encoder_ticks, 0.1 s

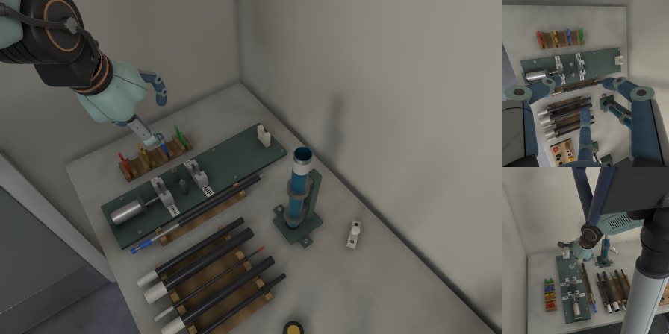R joints -44 6 121 -16 24 85, 340 326 267, 30 26 -92, 86 -49 14, 67, tips 0 -48 147, 33 19 147, -33 19 147. Torso joints 260. Camera 332 -126 694, 23 54 -81, 90 -43 -3
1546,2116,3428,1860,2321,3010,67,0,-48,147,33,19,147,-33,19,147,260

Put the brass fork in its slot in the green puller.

1535,2144,3423,1850,2299,2961,46,0,-36,147,22,13,147,-22,13,147,260
